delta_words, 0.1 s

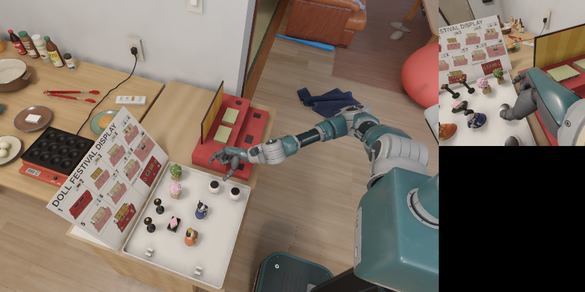R 40 883 534, -59 69 -42, -61 -5 79, 49, tips 15 3 125, 15 90 126, 6 44 74, -10 40 66, -21 40 59. Base. Camera 1004, 4 81 59, 100 -5 0

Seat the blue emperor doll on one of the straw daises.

R left 8 down 13 near 56 tipnear 4 cw 7 tipleft 4 close 1t500499500i500501500m500500500l500500500 B500500500
